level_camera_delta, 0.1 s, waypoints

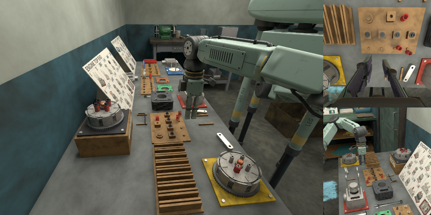R 114 331 523, 0 100 -1, -11 1 99, 28. Base. Camera 431, 0 51 86, 100 -1 0

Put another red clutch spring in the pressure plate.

R477506544501500501500 B500500500
